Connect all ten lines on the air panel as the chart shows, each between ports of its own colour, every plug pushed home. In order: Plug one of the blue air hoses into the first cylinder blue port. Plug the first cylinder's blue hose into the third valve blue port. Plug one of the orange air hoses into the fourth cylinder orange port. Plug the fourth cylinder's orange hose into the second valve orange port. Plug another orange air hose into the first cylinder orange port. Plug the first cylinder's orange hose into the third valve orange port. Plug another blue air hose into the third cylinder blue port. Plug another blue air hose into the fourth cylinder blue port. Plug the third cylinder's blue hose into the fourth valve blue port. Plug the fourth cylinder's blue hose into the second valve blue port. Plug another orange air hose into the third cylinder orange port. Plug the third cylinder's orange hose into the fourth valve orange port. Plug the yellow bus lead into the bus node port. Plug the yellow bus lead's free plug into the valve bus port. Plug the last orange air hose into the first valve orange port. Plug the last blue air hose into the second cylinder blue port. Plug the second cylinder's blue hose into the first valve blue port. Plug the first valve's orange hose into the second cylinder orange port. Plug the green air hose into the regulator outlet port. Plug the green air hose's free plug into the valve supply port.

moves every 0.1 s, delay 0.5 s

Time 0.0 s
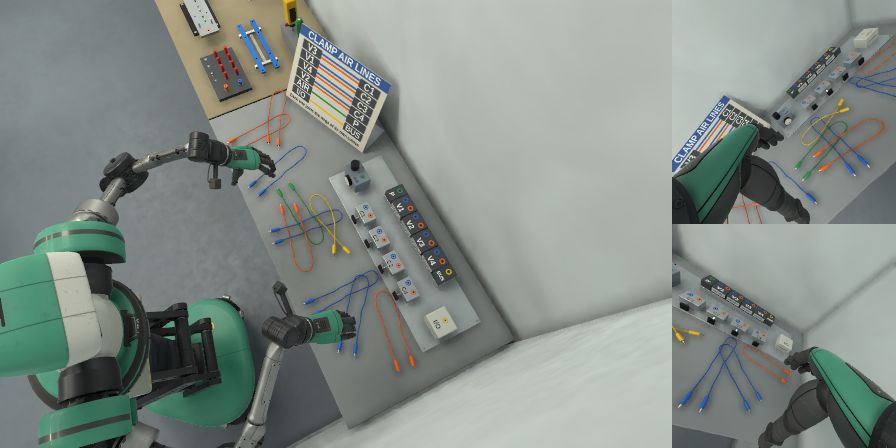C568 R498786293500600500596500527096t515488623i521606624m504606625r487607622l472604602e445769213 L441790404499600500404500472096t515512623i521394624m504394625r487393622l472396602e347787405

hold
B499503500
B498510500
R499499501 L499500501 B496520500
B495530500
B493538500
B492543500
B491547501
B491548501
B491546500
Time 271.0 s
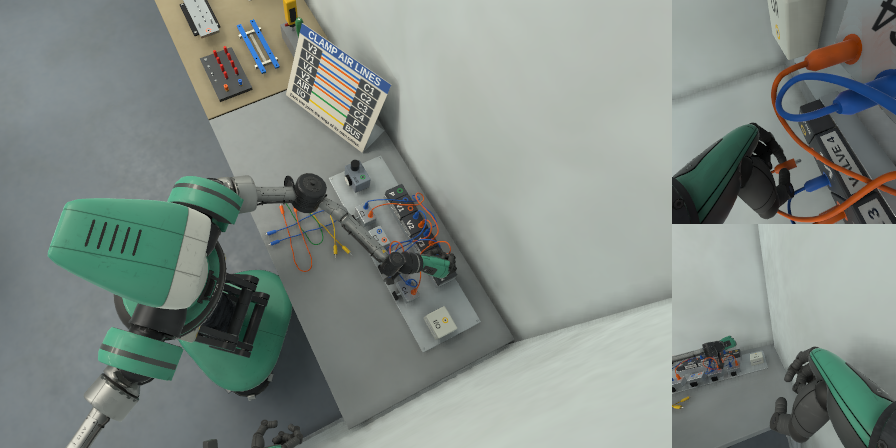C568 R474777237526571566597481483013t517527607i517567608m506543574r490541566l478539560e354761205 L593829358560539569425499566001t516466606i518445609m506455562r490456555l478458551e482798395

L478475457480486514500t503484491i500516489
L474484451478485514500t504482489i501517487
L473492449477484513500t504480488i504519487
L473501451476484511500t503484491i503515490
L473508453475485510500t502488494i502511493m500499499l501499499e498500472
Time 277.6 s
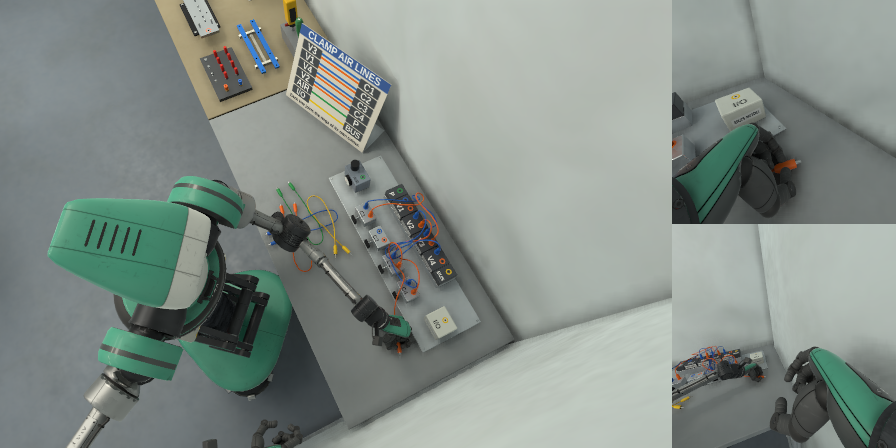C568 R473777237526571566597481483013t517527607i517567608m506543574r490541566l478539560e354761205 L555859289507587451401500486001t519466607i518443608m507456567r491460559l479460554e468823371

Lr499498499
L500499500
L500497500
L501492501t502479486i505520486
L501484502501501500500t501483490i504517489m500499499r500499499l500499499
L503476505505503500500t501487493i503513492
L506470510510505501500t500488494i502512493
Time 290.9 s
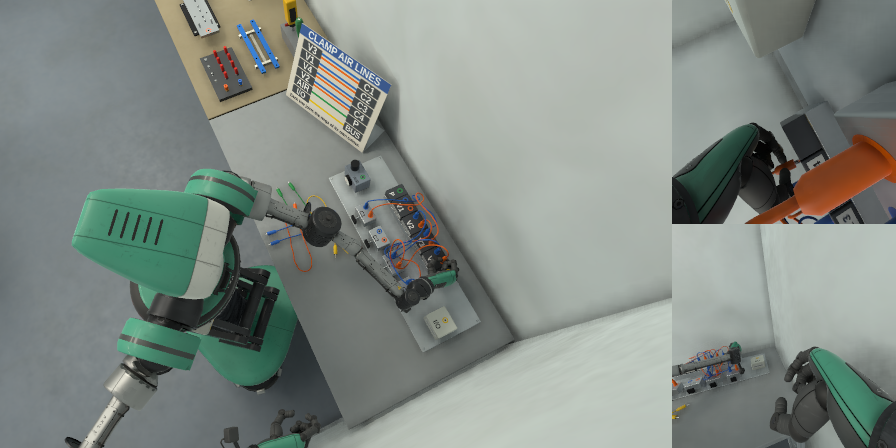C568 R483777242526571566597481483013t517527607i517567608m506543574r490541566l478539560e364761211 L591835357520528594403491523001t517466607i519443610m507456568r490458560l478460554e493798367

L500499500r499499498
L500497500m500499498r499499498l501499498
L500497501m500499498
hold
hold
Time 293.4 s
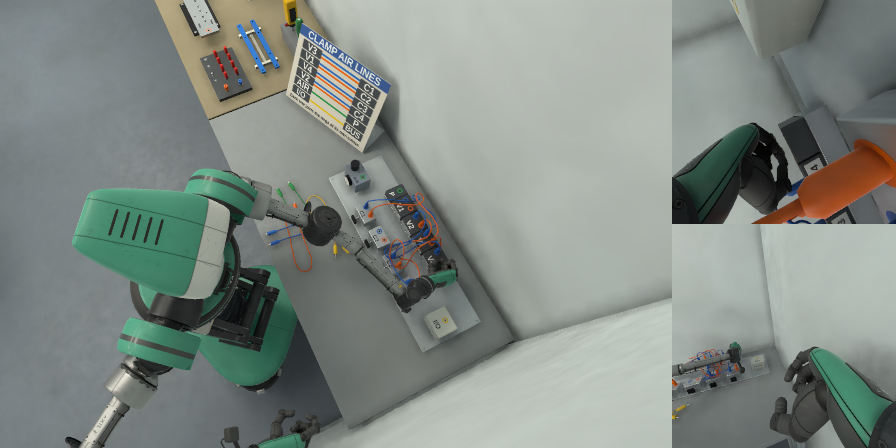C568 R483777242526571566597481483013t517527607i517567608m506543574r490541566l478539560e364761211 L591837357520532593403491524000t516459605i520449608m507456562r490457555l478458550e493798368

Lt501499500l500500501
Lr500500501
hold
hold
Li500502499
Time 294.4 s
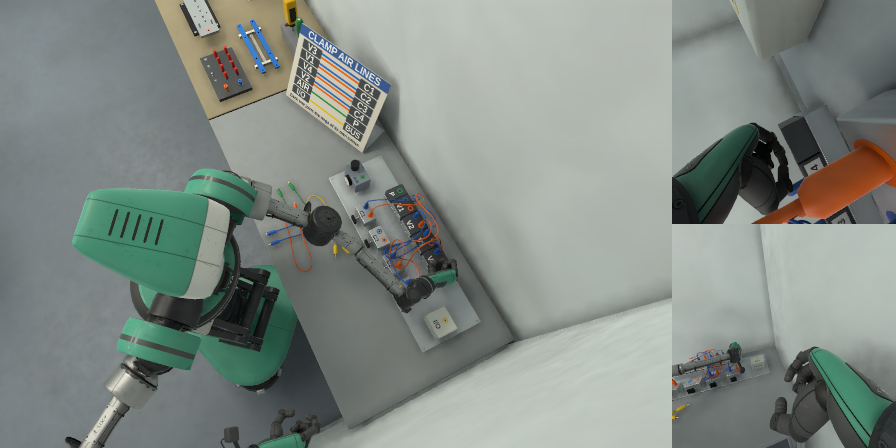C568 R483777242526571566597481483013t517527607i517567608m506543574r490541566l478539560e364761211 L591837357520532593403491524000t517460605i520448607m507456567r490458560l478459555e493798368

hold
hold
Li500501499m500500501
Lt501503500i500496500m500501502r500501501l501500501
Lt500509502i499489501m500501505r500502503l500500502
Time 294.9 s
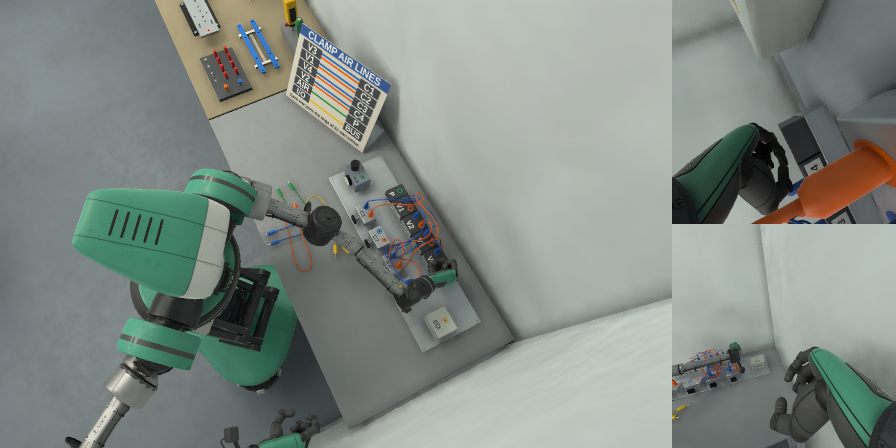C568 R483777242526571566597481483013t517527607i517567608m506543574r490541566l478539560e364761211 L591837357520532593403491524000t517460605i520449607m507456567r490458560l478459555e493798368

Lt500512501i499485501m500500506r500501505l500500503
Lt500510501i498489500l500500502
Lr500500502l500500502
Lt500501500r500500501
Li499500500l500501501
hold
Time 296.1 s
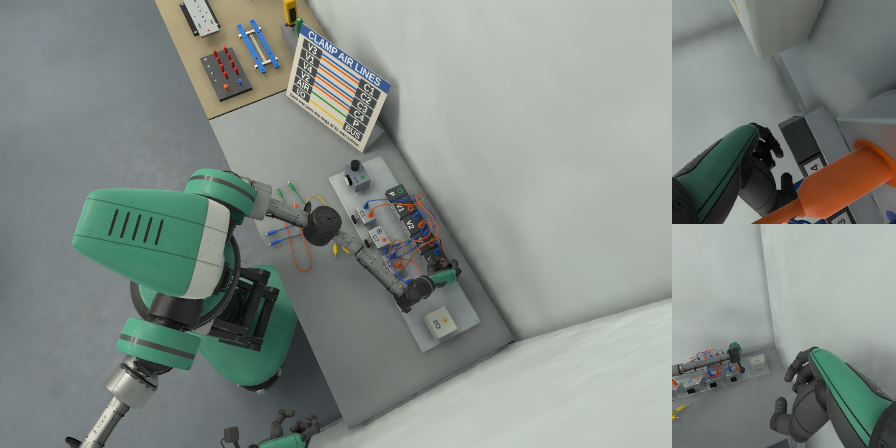C568 R483777242526571566597481483013t517527607i517567608m506543574r490541566l478539560e364761211 L591837357520532593403491524013t517472606i517433608m507456574r490460566l478460559e493798368

L486468502486511504500
L483471503483513506500
L480478506482514508500
L478486508481516510500
L477494510480517511500e485500549
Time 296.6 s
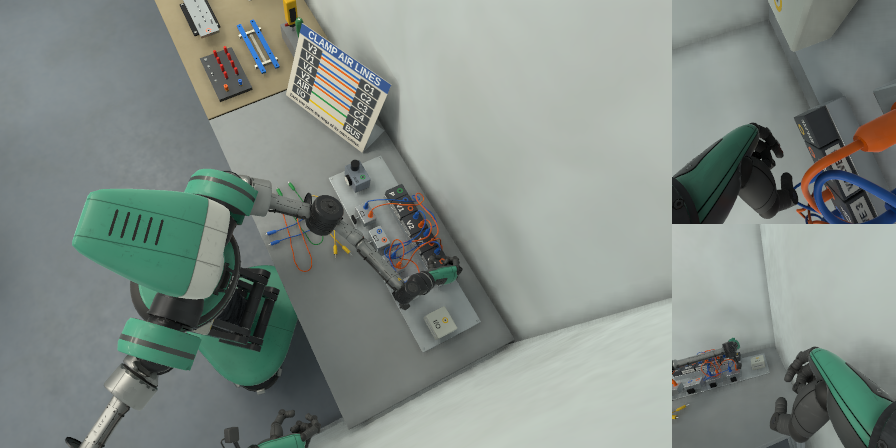C568 R483777242526571566597481483013t517527607i517567608m506543574r490541566l478539560e364761211 L590828357524538589405491529012t517472606i517433608m507456574r490460566l479461560e494798376

L477500512480517512500
L479505513481516512500
L482508512482515512500
L487510510486512510500
L492511508490509508500
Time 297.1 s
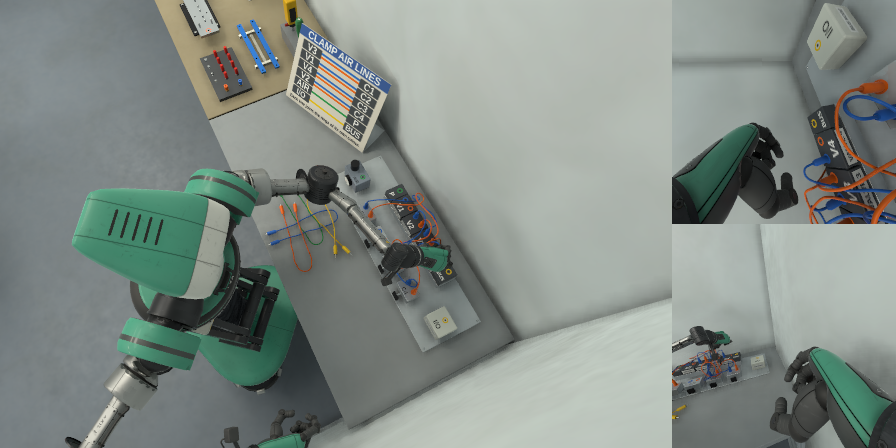C568 R483777242526571566597481483013t517527607i517567608m506543574r490541566l478539560e364761211 L581818358537567564417493555012t517472606i517433608m507456574r490460566l479461560e491799402

L496510505493505505500
L498507503496502503500
hold
L500501501
hold
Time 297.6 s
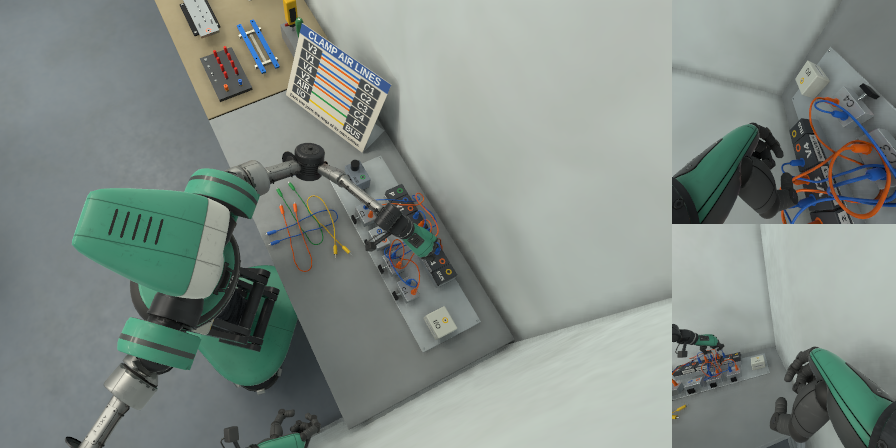C568 R483777242526571566597481483013t517527607i517567608m506543574r490541566l478539560e364761211 L572822362536588532435499576012t517472606i517433608m507456574r490460566l479461560e482799422

hold
L500503500500501500500
L500507500
L500510501
L500510501
L500510501
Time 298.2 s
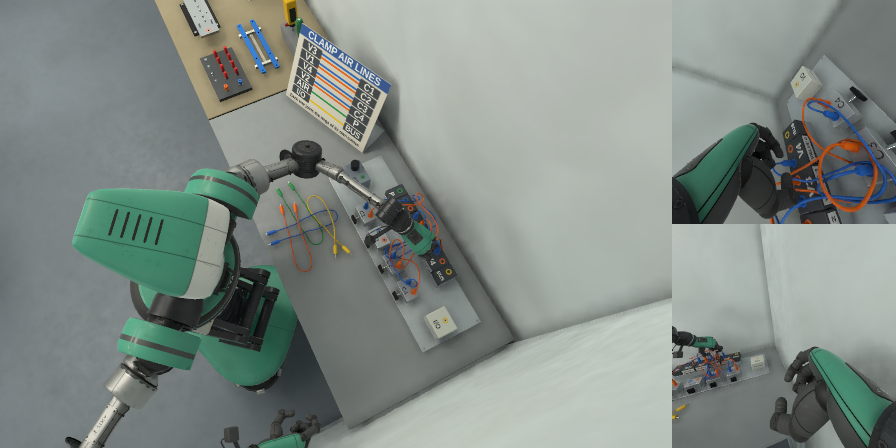C568 R483777242526571566597481483013t517527607i517567608m506543574r490541566l478539560e364761211 L571825363533591526438500578012t517472606i517433608m507456574r490460566l479461560e480799424

L501510500
L501509500
L502508502
L503508503
L503508502
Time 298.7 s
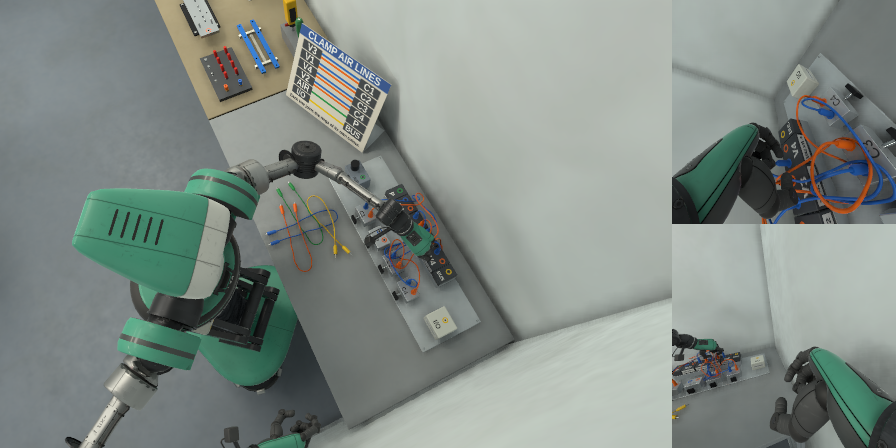C568 R483777242526571566597481483013t517527607i517567608m506543574r490541566l478539560e364761211 L571829364533591526438500579012t517472606i517433608m507456574r490460566l479461560e479800425

L502507502
L502507502
hold
L501501500
hold
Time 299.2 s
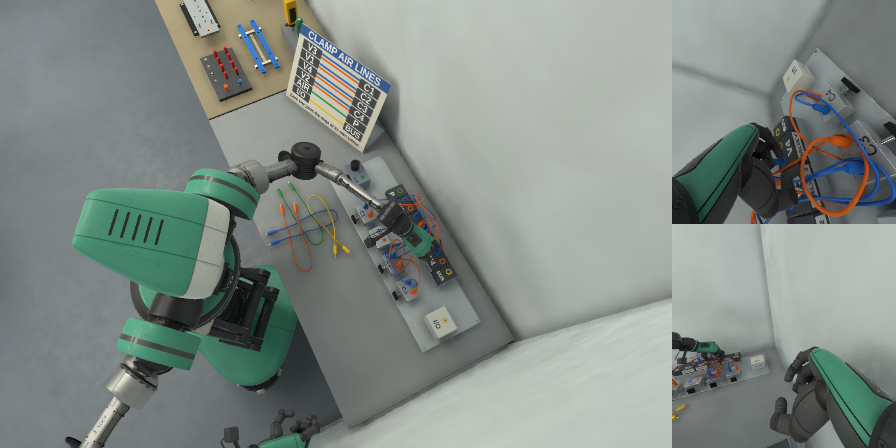C568 R483777242526571566597481483013t517527607i517567608m506543574r490541566l478539560e364761211 L572834364533591526438500579012t517472606i517433608m507456574r490460566l479461560e478801424

hold
hold
hold
Lt500495500i500505500
hold
Li500505500
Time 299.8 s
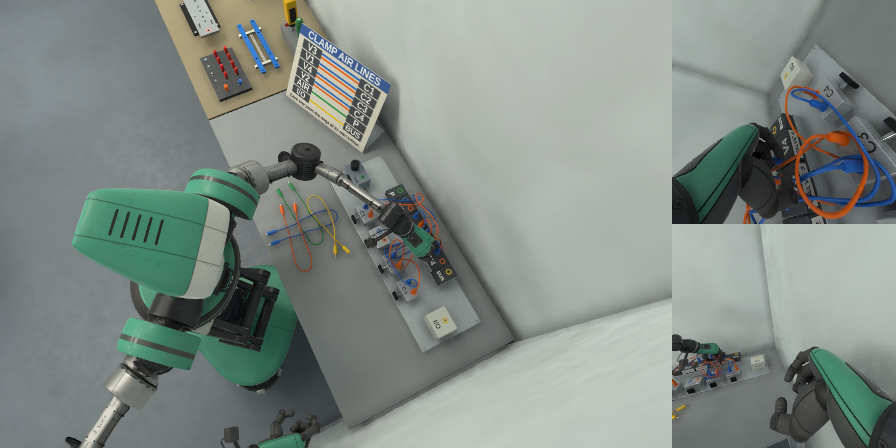C568 R483777242526571566597481483013t517527607i517567608m506543574r490541566l478539560e364761211 L573836365533591526438500579012t517472606i517433608m507456574r490460566l479461560e478802424

Li500505500
Lt500499500i500505500
Lt500498500i500505500
Lt500497500i500505500
Lt500497500i501505500
Lt500497500i501505500
Lt500497500
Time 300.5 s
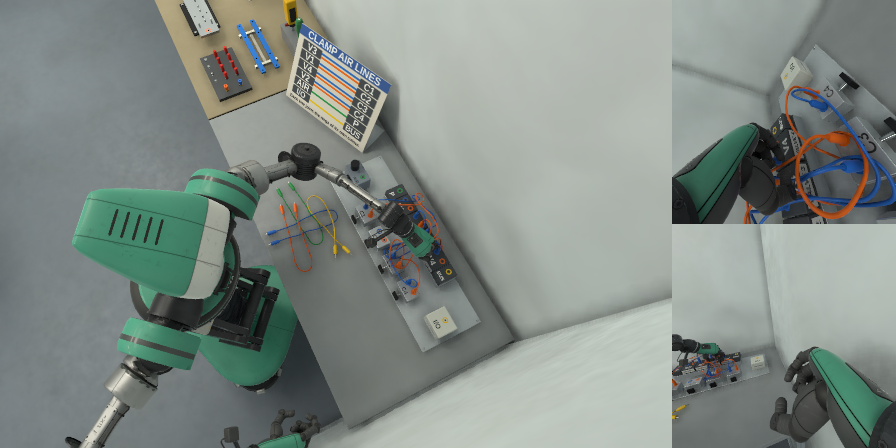C568 R483777242526571566597481483013t517527607i517567608m506543574r490541566l478539560e364761211 L573836365533591526438500579005t517467606i518439608m507456574r490460566l479461560e478802424

Lt500497500
Lt500496500i500505498
Lt500495499
Lt500499499i500501499
Lt501495497i501505496m500500499r500500499l500500499
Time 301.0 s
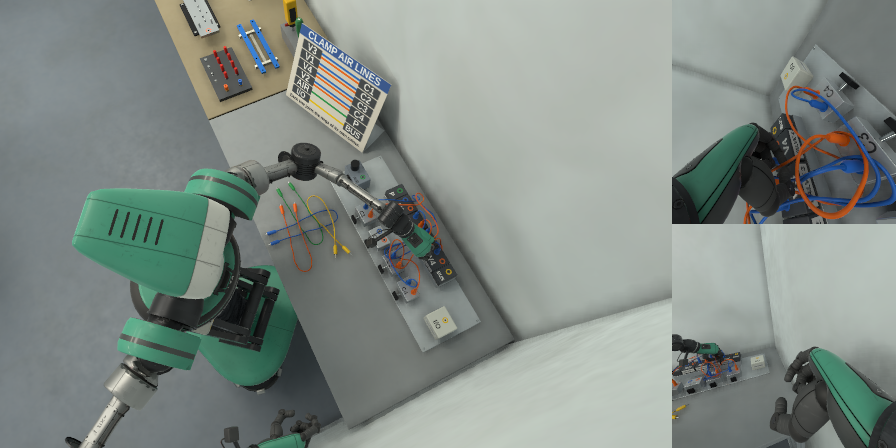C568 R483777242526571566597481483013t517527607i517567608m506543574r490541566l478539560e364761211 L573836365533591526438500579000t517464607i519447608m507456574r490460566l479461560e478802424

Lt501491495i502509494m500500497r500500497l500500497
Lt502488493i503512492l501500497
Lm500500497r500500497
Lm500500497r500500497l501499497
Lm500500497
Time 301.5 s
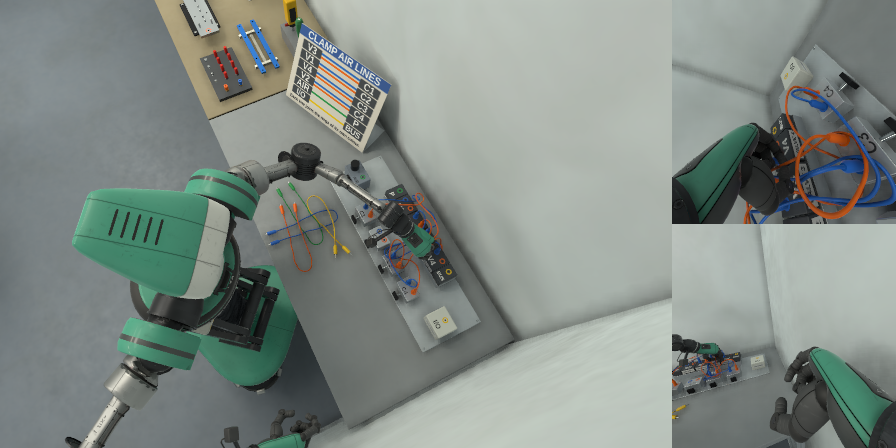C568 R483777242526571566597481483013t517527607i517567608m506543574r490541566l478539560e364761211 L573836365533591526438500579000t517462607i519448609m507456574r490460566l479461560e478802424

Lm500500497r500500497l500500498
Lm500500497r500500497l500500498
Lm500500497l500500498
Lm500500497r500499498l500499498
Lm500500497r500499498
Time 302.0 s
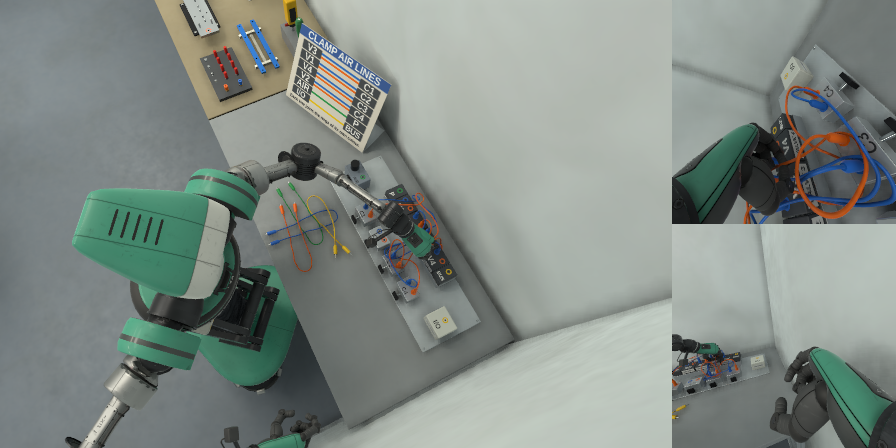C568 R483777242526571566597481483013t517527607i517567608m506543574r490541566l478539560e364761211 L573836365533591526438500579000t518461606i519449607m507456570r490460562l479461555e478802424

Ll500499499
Lt501490495i502509495r500499500
Lt500496498i500501498m499501504r500501502l500500503
Lt500504500i499493500r500501506l501502507
Lt500506501i499490501m500500508
Lt500507501i499490501m500500506l500500503
Li499495501m500500505r500500502l500500502
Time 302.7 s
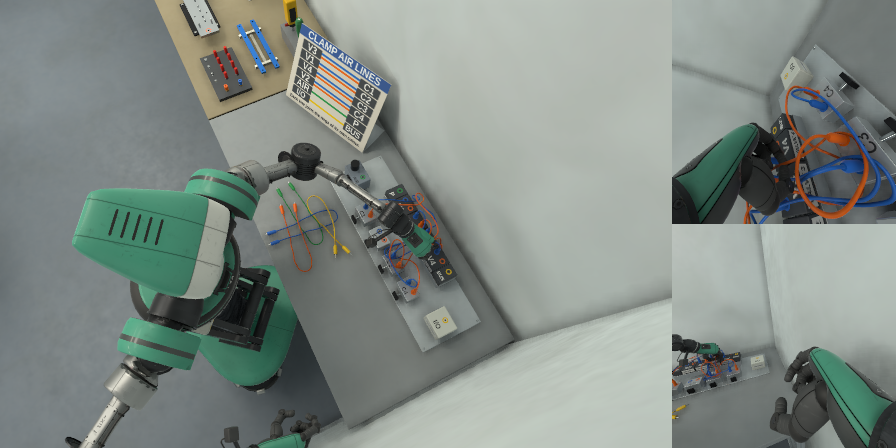C568 R483777242526571566597481483013t517527607i517567608m506543574r490541566l478539560e364761211 L573836365533591526438500579000t518461606i519449607m507456564r490459557l478459552e478802424

Lt500501500i500499500r500500502
Lm500500502
Lr500500502
Lr500499501
L499499500
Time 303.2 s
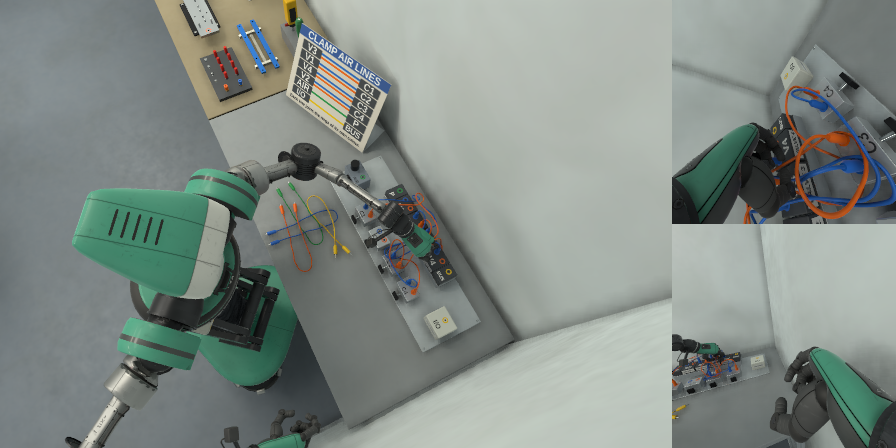C568 R483777242526571566597481483013t517527607i517567608m506543574r490541566l478539560e364761211 L573836365533591526438500579004t517467606i518438608m506457572r490460563l479461558e478802424

L499497500
L499497500
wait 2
L500499500
hold
Lt500496500i500505500
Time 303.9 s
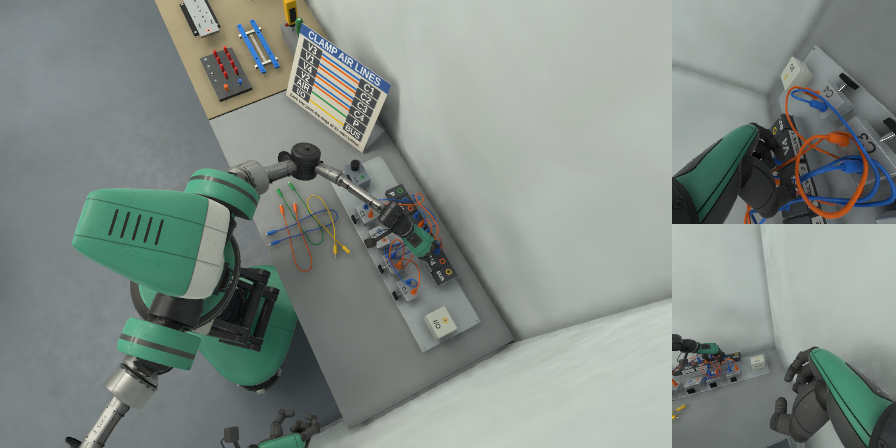C568 R483777242526571566597481483013t517527607i517567608m506543574r490541566l478539560e364761211 L573836365533591526438500579005t517467606i518438608m506457574r491460566l479461559e478802424

hold
Lt500496500i500505500
Li501505500
Li501505500
Lt500499500i501505499
Lt500498500i501506499
Lt500496500i501505498
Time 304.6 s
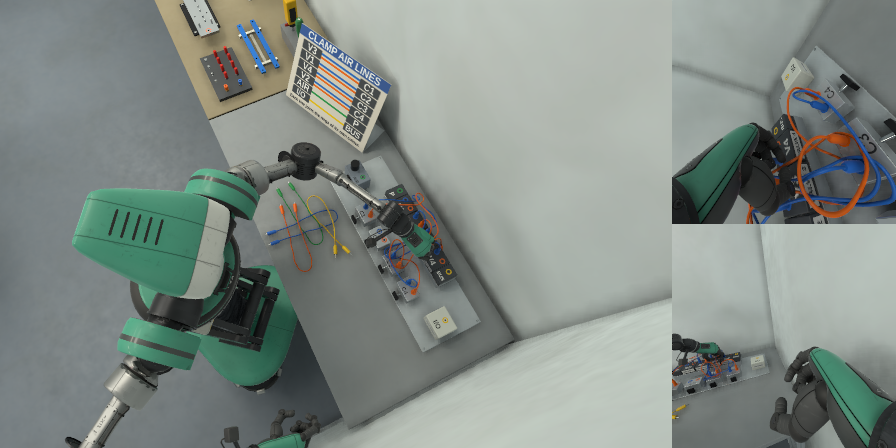C568 R483777242526571566597481483013t517527607i517567608m506543574r490541566l478539560e364761211 L573835365533591526438500579000t517464606i518442608m506457574r491460566l479461559e478802424

Lt500495500i501505498
Lt500498498i500504497
Lt501493496i501508495m500500497r499500498l500500498
Lt501489493i502512492r499500497
Lt501488493i502512492m500500497l501500497
Lm500500497r500500497
Li502510493m500500497r500500497l501499497
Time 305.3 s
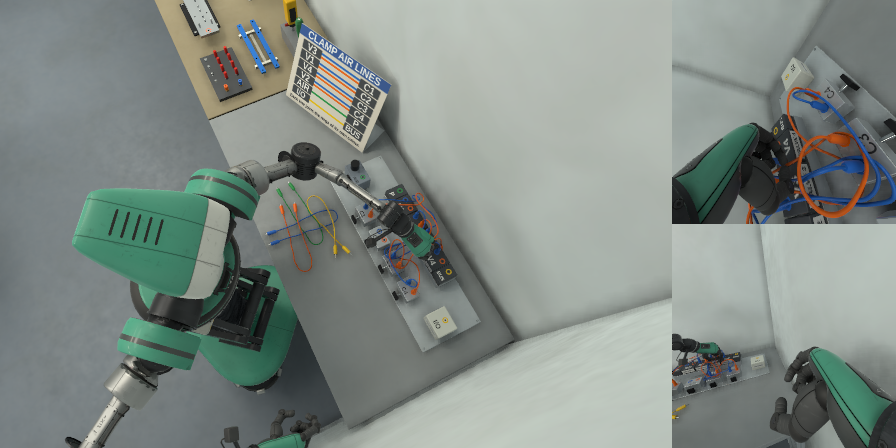C568 R483777242526571566597481483013t517527607i517567608m506543574r490541566l478539560e364761211 L573835365533591526438500579000t518462608i520448609m506457575r491460566l479461559e478802424

Lm500500497
Lm500500497r500499497l500500498
Lm500500497l500500498
Lt502491495i502508494m500500499
Lt501497498i500500498m500500502r500500502l500500502
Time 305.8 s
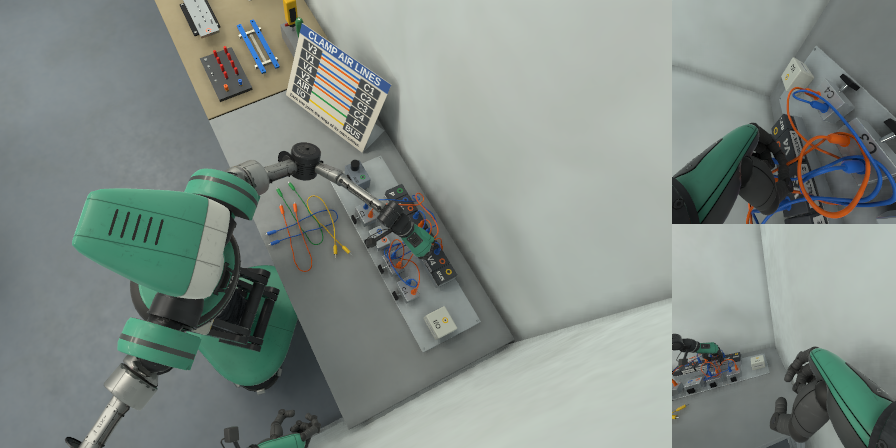C568 R483777242526571566597481483013t517527607i517567608m506543574r490541566l478539560e364761211 L573835365533591526438500579000t517460606i520451607m506457570r490460562l479461556e478802424

Lt500504500i499491500m500500504r500500504l500501506
Lt500507501i498488501m500500504r500501503l500501505
Lt500508501i498489501r500500502l500500504
Lt500505501m500500502r500500502
Lt500501500i500499500m500500502r500500502
Lm500500502r500500502
Lm500500502r500500502
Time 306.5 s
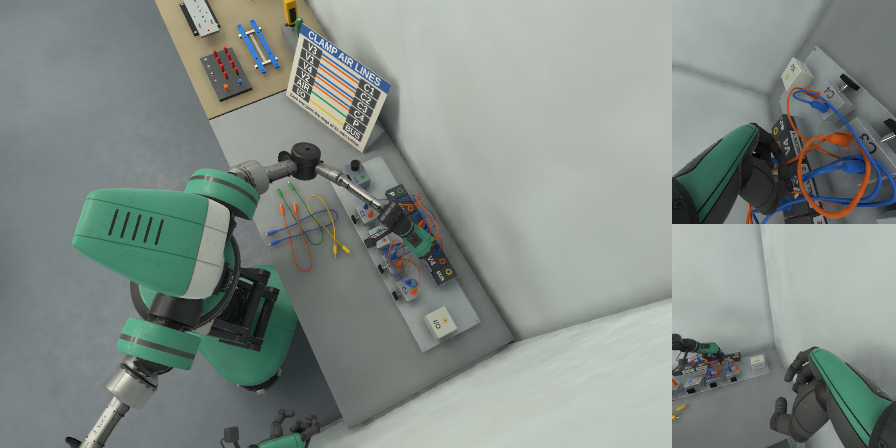C568 R483777242526571566597481483013t517527607i517567608m506543574r490541566l478539560e364761211 L573835365533591526438500579000t517461605i519448607m507457569r490459561l478461556e478802424

Li500501500
L500501500
L501502501
L501502501
L500501500
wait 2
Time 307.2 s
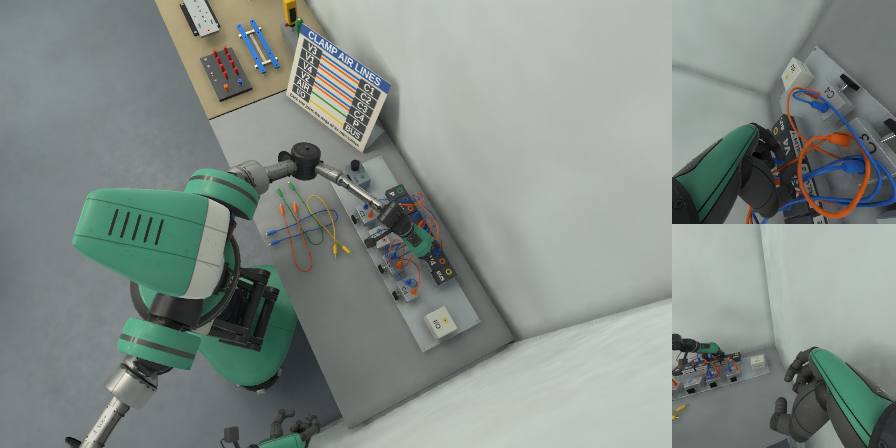C568 R483777242526571566597481483013t517527607i517567608m506543574r490541566l478539560e364761211 L573835365533591526438500579005t517468606i518438608m507457574r490460566l478461560e478802424

hold
Lt500496500i500505500
hold
Li501505500
Lt500498500i501505500
Li501505500
Lt500498500i500505499
